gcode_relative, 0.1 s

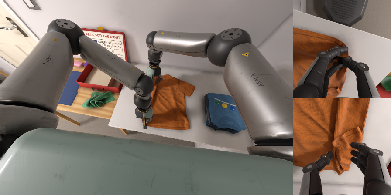R 592 22 72, -1 0 -100, -11 99 0, 45, tips 0 -32 145, 23 30 147, 0 31 147, -23 30 147. L 329 48 44, 0 -1 -100, -14 99 -1, 0, tips 0 -1 141, 23 6 141, 0 -15 149, -23 4 142. Base. Camera 122 9 649, 50 6 -86, 12 -99 0

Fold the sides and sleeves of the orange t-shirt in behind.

T1 G91 G1 X0.0 Y-12.0 Z-0.3 A0.0 B0.0 C-0.9 S45.0
T2 G91 G1 X-0.1 Y-7.6 Z-0.2 A0.0 B0.3 C-0.8 S0.0
M100 (base) 0.3 3.2 0.9
